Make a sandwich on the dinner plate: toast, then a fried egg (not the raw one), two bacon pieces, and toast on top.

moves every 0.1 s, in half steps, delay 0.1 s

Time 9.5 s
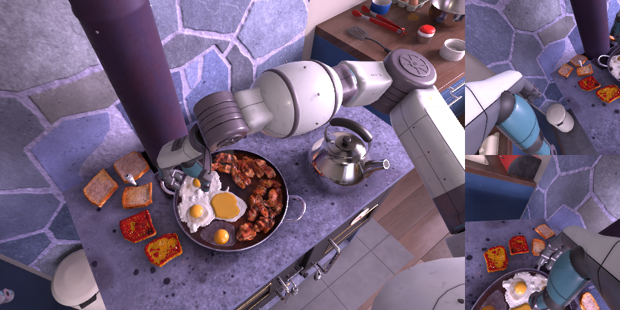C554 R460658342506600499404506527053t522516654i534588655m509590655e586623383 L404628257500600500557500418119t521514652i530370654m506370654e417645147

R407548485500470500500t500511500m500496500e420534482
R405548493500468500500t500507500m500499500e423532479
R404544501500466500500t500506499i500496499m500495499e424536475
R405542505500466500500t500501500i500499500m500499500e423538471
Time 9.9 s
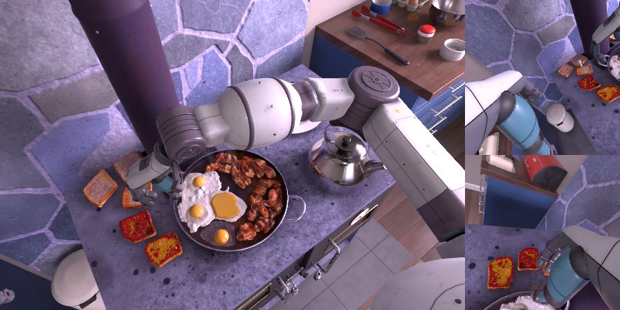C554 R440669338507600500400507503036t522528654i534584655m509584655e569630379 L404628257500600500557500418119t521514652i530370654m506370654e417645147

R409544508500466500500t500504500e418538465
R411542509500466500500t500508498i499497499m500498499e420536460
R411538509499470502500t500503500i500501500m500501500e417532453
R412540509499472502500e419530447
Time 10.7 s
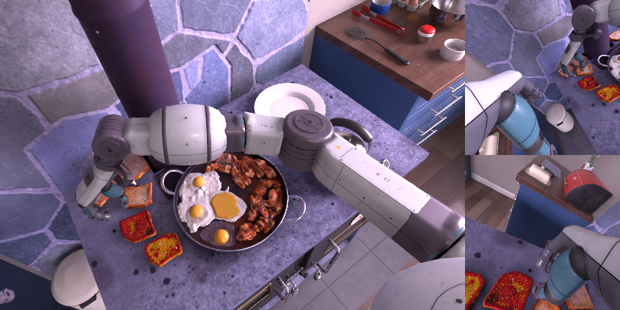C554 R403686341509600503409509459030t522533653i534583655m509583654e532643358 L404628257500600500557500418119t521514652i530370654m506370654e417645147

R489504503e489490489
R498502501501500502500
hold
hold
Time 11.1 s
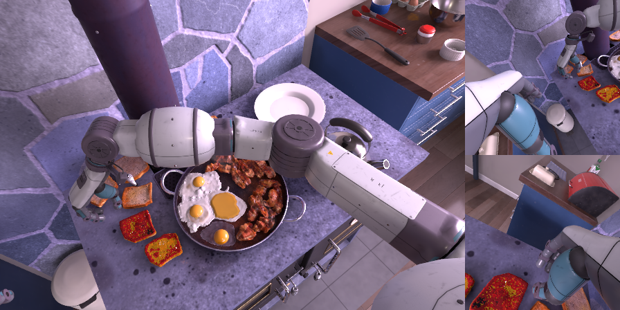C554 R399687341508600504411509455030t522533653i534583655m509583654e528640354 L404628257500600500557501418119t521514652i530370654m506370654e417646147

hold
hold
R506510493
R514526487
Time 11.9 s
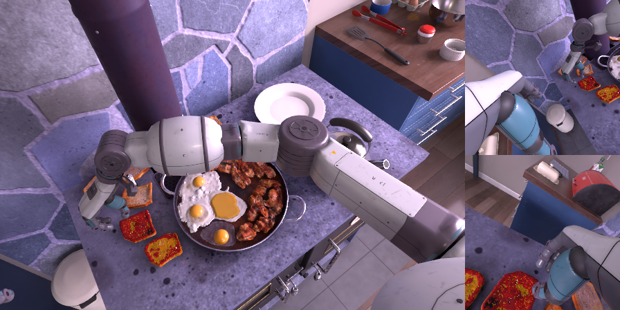C554 R403696337508600504411509455030t522533653i534583655m509583654e532645358 L404628257500600500557501418119t521514652i530370654m506370654e417646147

R508538492
R505538495
R502534499
R502526501
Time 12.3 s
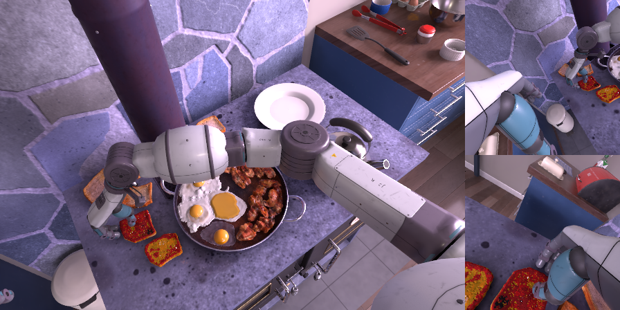C554 R404705335508600504411509455030t522533653i534583655m509583654e534651359 L404628257500600500557501418119t521514652i530370654m506370654e417646147

R502520501
R500516500
R500514500
R502512501
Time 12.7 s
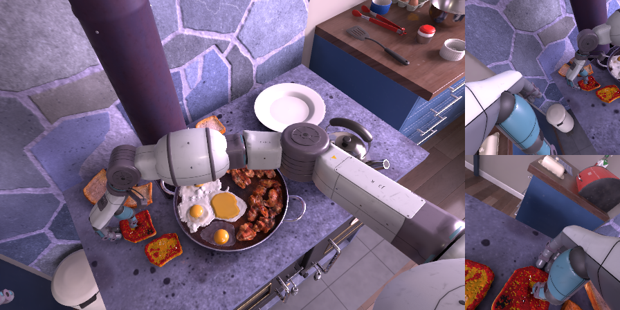C554 R404707335507600504411508455030t522533653i533582654m509583654e534653359 L404627257500600501557501418119t521514652i530370654m506370654e417646147

hold
Rt499500500
hold
Rt500501500m500499500
Rt500504500i500496500m500496500
Rt500505500m500495500
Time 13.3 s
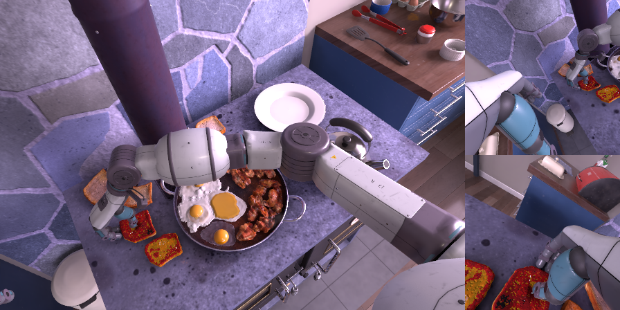C554 R404707335507600504411508455029t521533653i533583654m509582654e534653359 L404628257500600500557501418119t521514652i530370654m506370654e417646147

Rt500505500i500495500m500495500
Rt500505500i500495500m500495500
Rt500506500i500495500m500495500
R501514502t500506500i500494500m500495500
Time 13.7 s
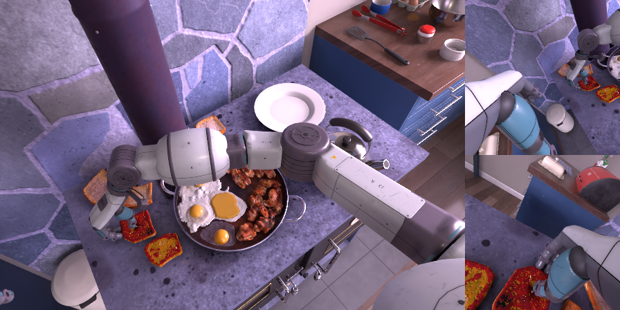C554 R404707335507600504411508455022t521536654i533579655m509577655e534653359 L404628257500600500557501418119t521514652i530370654m506370654e417646147

Rt500507500i500494500m500494500
Rt500502499i500493499m500494499
R501514502t500502499i500492499m500494499
Ri500492499m500494499
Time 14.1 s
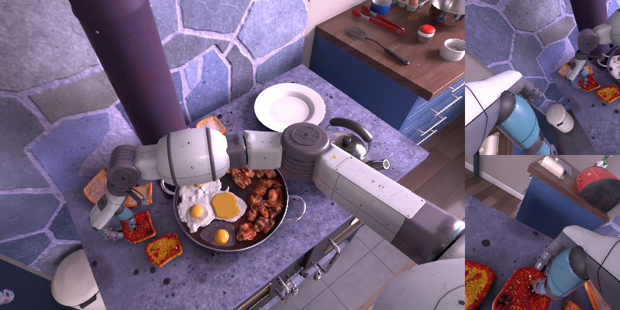C554 R404707335507600504411508455015t521538654i534575655m509572655e534653359 L404628257500600500557501418119t521514652i530370654m506370654e417646147

R499512502m500494500
Ri500493500m499494500
Ri499493499m499494499
Ri499493499m500493499
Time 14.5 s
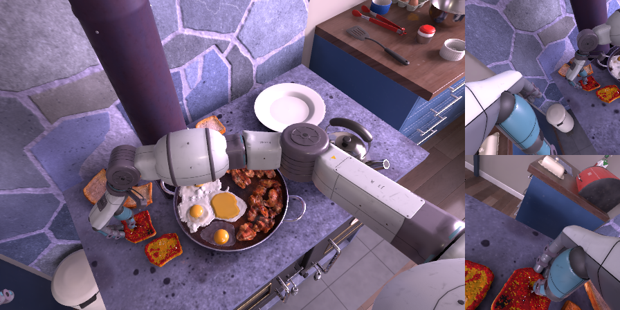C554 R404707335507600504411508455011t521537654i534569656m509566655e534653359 L404628257500600500557501418119t521514652i530370654m506370654e417646147

Rt500505499i499493499m500497499
R503512503t501512497i499495498m500496498
Rt502520495i498491497m499493496
Rt503527492i497489495m498489494
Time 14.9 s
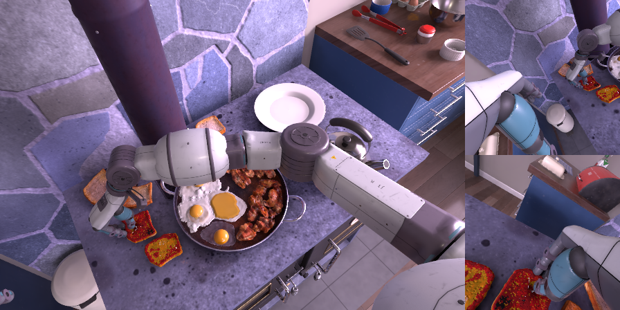C554 R404707335507600504411508455004t521539654i534564655m509563655e534653359 L404628257500600500557501418119t521514652i530370654m506370654e417646147

R501512502
Ri498490496
hold
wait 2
R500488500m500491496
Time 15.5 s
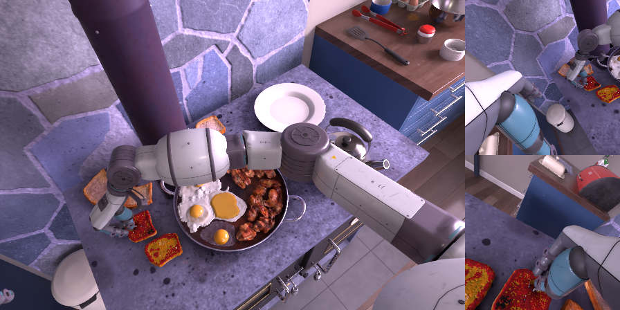C554 R405707335508600504411509455000t522544653i534561654m508561654e534653359 L404628257500600500557501418119t521514652i530370654m506370654e417646147

R500472500
R499450502
R500436500t502522492i497491496m498490495
R501428498i497490496e498458501
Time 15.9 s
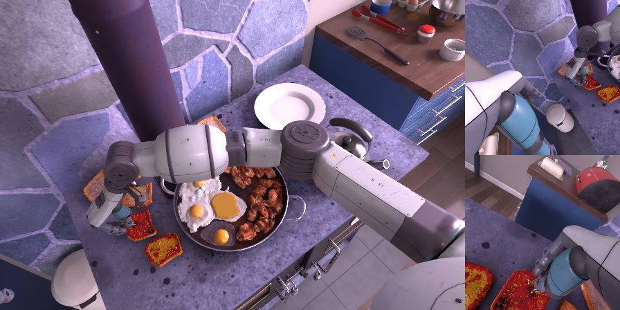C554 R405702336508600504411509455000t522544653i534561654m510561654e534651359 L404628257500600500557500418119t521514652i530370654m506370654e417646147

R501436498e496456501
R500452500e496470499
R500468500
hold
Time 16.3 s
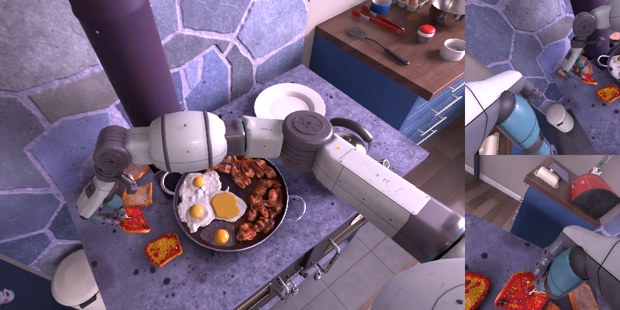C554 R405688335508600504411509455000t522544653i535561654m510561654e534643359 L404628257500600500557501418119t521514652i530370654m506370654e417646147

R499496502
hold
hold
hold
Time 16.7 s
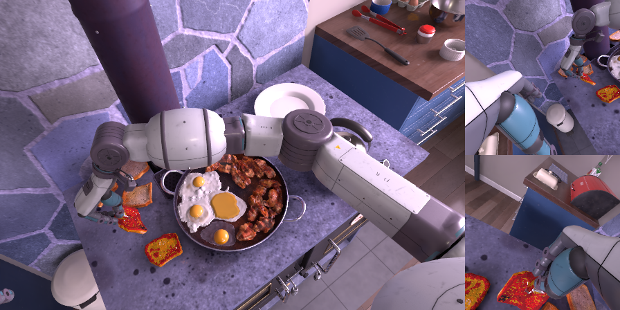C554 R405686336508600504411509455000t522544653i535560654m510561654e533642359 L404628257500600500557501418119t521514652i530370654m506370654e417646147

hold
hold
hold
hold
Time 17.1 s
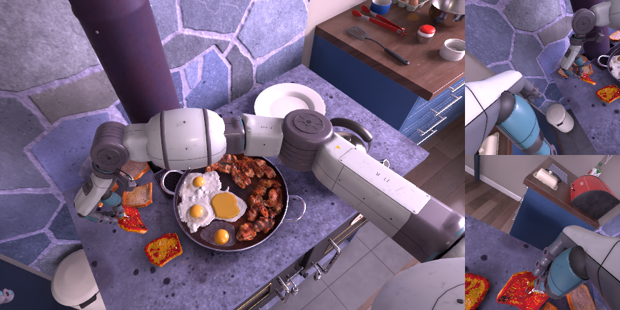C554 R405686336508600504411509455000t522544653i535560654m510561654e533642359 L404628257500600500557501418119t521514652i530370654m506370654e417646147

R507494504500506500500
R514486510501516498500
R522478516501526498500
R530474520501532496500
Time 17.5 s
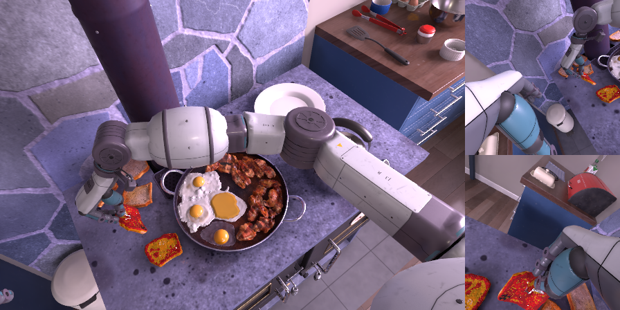C554 R406684337508600504409509460000t522544653i535560654m510561654e535640361 L404628257500600500557501418119t521514652i530370654m506370654e417646147

R538470527501536496500
R545472533501536496500e550460530
R554476539501536496500e558460532
R561478543501538496500e563464534
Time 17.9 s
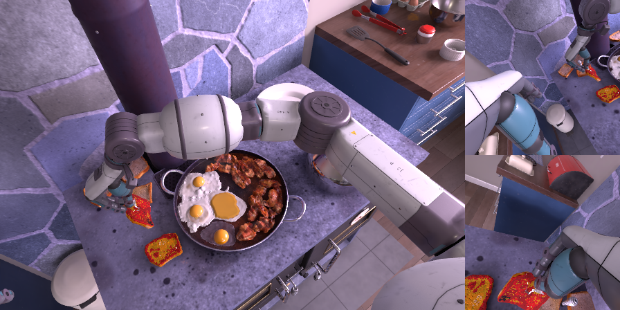C554 R414679342511599502402512485000t522544653i535561654m510561654e544633367 L404628257500600501557501418119t521514652i530370654m506370654e417646147

R568486547499538496500e563478534
R571486552499536496500e570476531
R577486558499536496500e573476530
R583490560497536495500e577480529
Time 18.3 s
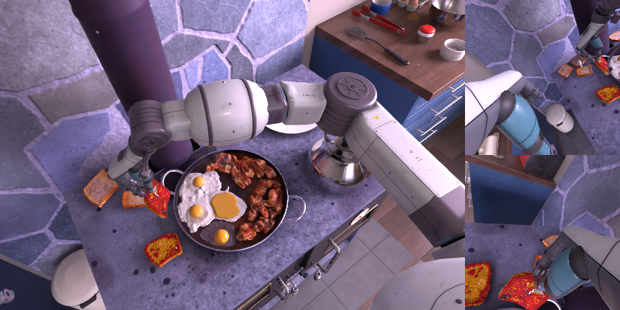C554 R428675353513599498402514513000t522544653i535561654m510561654e559627374 L404628257500600501557501418119t521514652i530370654m506370654e417646147

R589502561497536495500e581490528
R588494565499536496500e582488524
R590498566499534496500e584488521
R590500566499532496500e582492518
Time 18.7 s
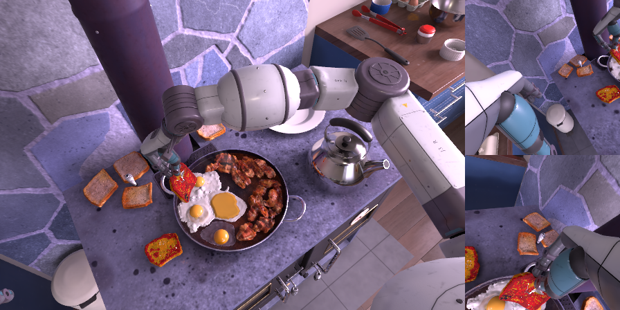C554 R447674366514599493409516539000t522544653i535561654m510561654e577624381 L404628257500600501557501418119t521514652i530370654m506370654e417646147

R589498570499532496500e579490513
R589502570498534493500e578496511
R586496571499532496500e573494507
R584500571499532496500e571496505
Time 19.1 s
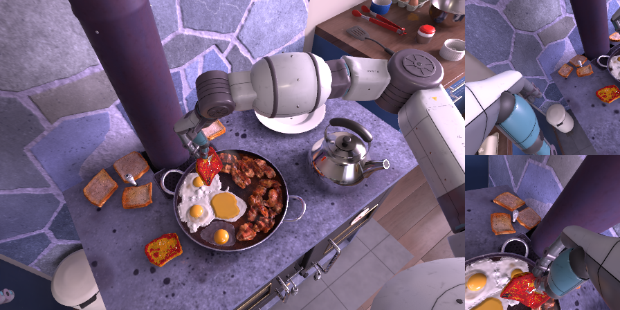C554 R467673381514598488423518561000t522544653i535561654m510561654e595623384 L404628257500600501557501418119t521514652i530370654m506370654e417646147

R584500572499530496500e570498502
R583502574499526496500e570500500
R583500576497524497500e566506499
R580498580499524498500e565504497
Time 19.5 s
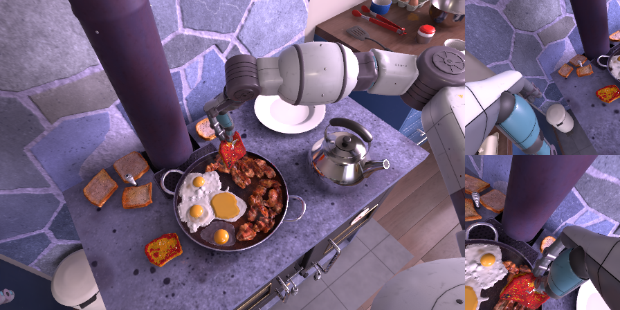C554 R486674396513598484438520576000t522544653i535561654m510561654e611623385 L404628257500600501557501418119t521514652i530370654m506370654e417646147

R580502580499522498500e559504495
R578500579499522498500e555504494
R577500581499522498500e547504494
R575498582499522498500e548502492
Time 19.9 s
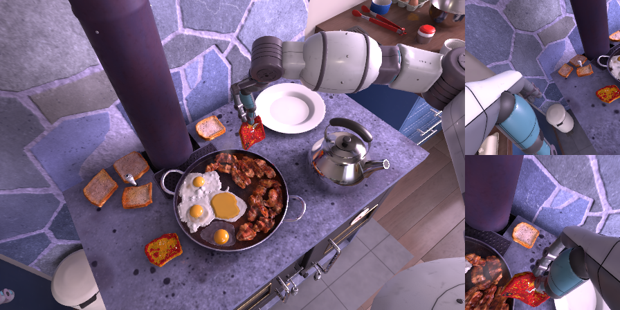C554 R503674413510597480453522585000t522544653i535561654m510561654e625624384 L404628257500600501557501418119t521514652i530370654m506370654e417646147

R575500583499524498500e541504493
R577502583501526498500e537506493
R575506582499526498500e531506494
R575506583498528499500e529502493
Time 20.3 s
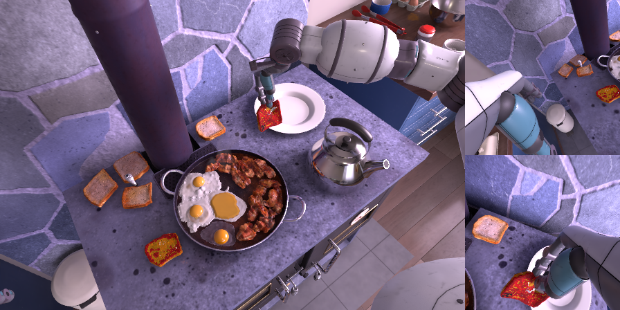C554 R520674431507597477469524592000t522544653i535561654m510561654e634625382 L404628257500600501557501418119t521514652i530370654m506370654e417646147

R575510582498524499500e522504496
R576512581501518498500e522508496
R567520572501516498500e518512496
R557524563501514498500e513510497
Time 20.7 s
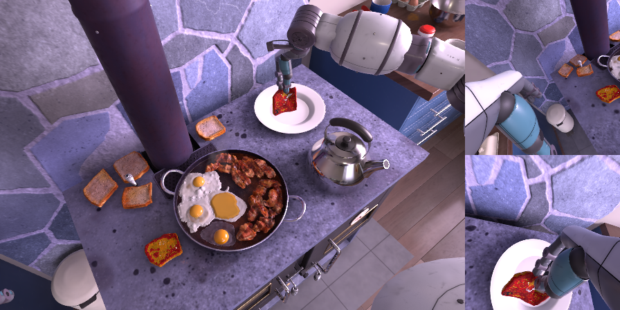C554 R536676449504597474486526596000t522544653i535561654m510561654e639626381 L404628257500600500557501418119t521514652i530370654m506370654e417646147

R543522547500510500500
R527516530502506501500
R513510514502504499500
hold
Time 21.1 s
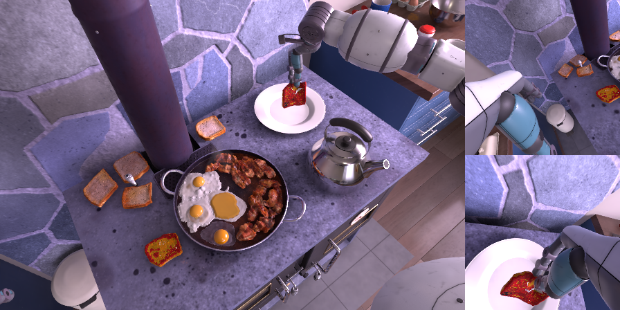C554 R546680460501596474494526596000t522544653i535561654m510561654e641629381 L404628257500600500557501418119t521514652i530370654m506370654e417646147

hold
hold
hold
R490516497
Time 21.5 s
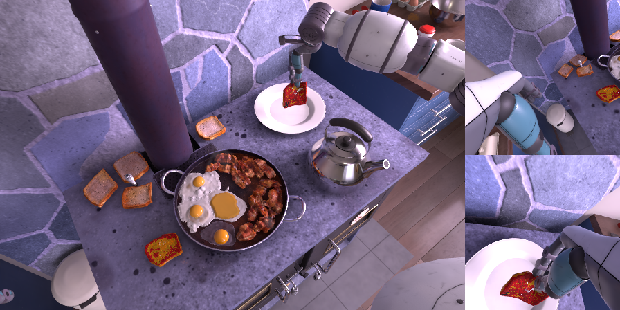C554 R547681460502597474495526596000t522544653i535561654m510561654e641629381 L404628257500600500557501418119t521514652i530370654m506370654e417646147

R481532495499500502500
R483544495
R490544499
R496542507e493508502
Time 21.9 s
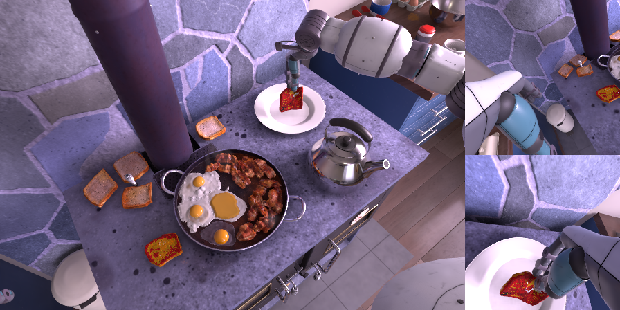C554 R544687460501597474494526596000t522544653i535561654m510561654e640631382 L404628257500600500557501418119t521514652i530370654m506370654e417646147

R499538512
R500534515
R498536514
R499532512
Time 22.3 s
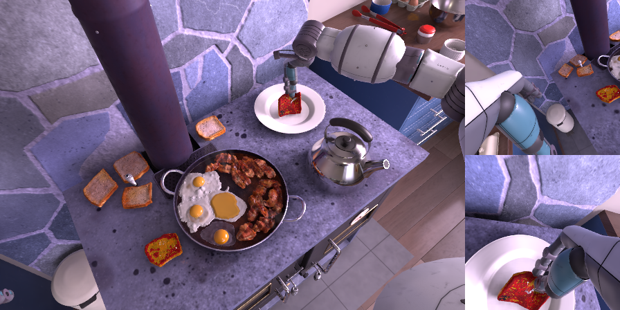C554 R543695462501597474494526596000t522544653i535561654m510561654e638634382 L404628257500600500557501418119t521514652i530370654m506370654e417646147

R500530508
R501528504
R499524504
R499514504t501516495i497497498m499497497
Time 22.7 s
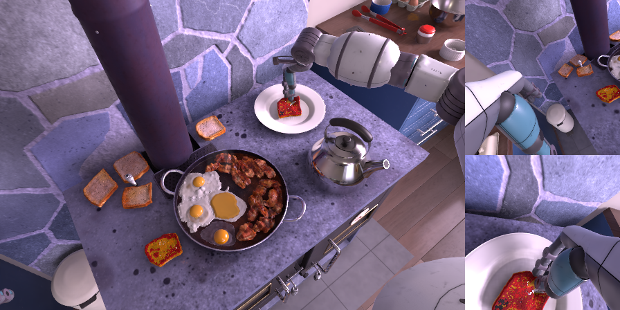C554 R543702464501597474494526596000t522544653i535561654m510561654e637637383 L404628257500600500557501418119t521514652i530370654m506370654e417646147

Rt500503498i500508500m499509499
Rt499495500i500514501m500516500
Rt499492500i500517501m499516500
Rt499492501i499513500m500512501
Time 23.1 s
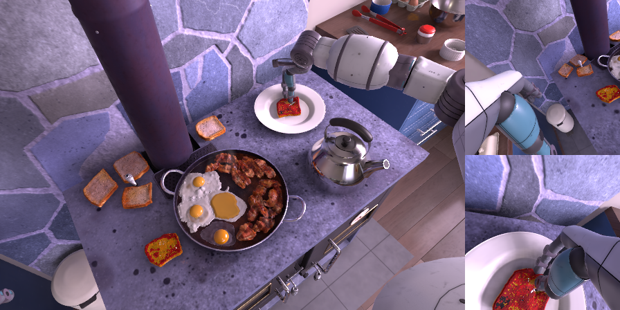C554 R543704464501597474494526596004t522545652i534568654m509569653e636638383 L404628257500600500557501418119t521514652i530370654m506370654e417646147

Rt500496501i499505500m500504501
hold
hold
R499500502t500501500i500499500
R501500504
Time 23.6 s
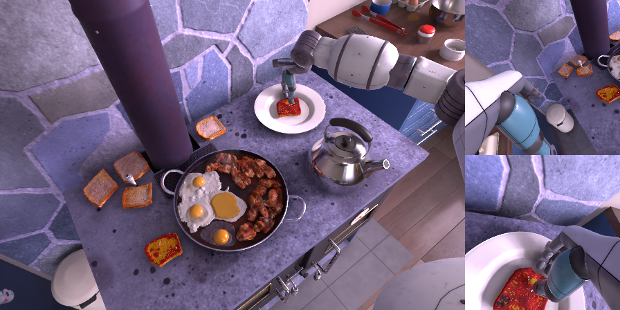C554 R543703464501597474494526596021t521537654i533579655m509578654e636638383 L404628257500600500557501418119t521514652i530370654m506370654e417646147

R501500504
R500500506
R500498506
hold
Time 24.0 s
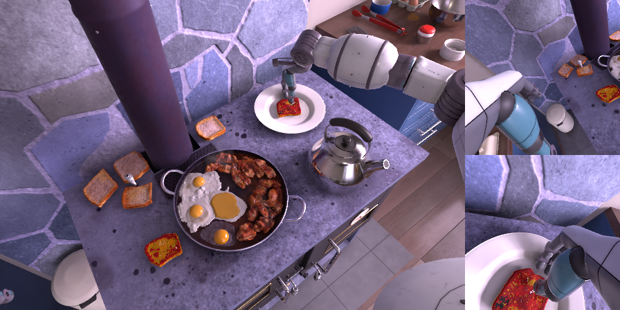C554 R543703465501597474494526596020t521538654i533578655m509577654e636638383 L404628257500600500557501418119t521514652i530370654m506370654e417646147

R501500504m500503501
hold
hold
R500502500
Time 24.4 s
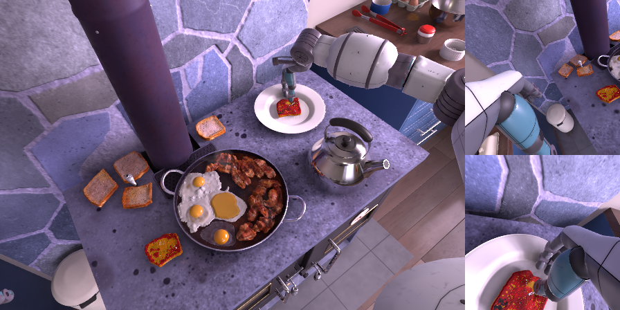C554 R543703466501597474494526596020t521538654i533578655m509577654e635638383 L404628257500600500557501418119t521514652i530370654m506370654e417646147

Rm500503501e502492499
Re498478501
Rm500503501e494462500
R500502500e494456498
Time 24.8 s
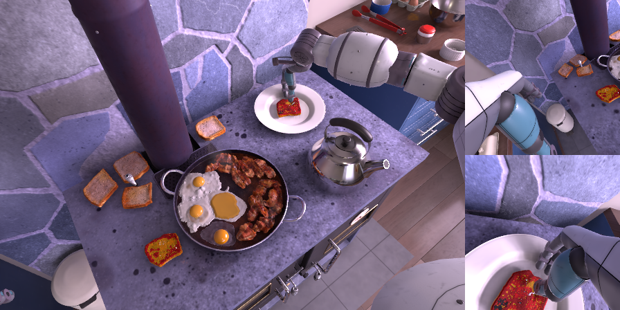C554 R543703466501597474494526597020t521538654i533578655m509577654e635635383 L404628257500600500557500418119t521514652i530370654m506370654e417646147

Rm500504501e492452500
R500506500m500500499e488458499 Le500500500
Re486458498
Re486458496
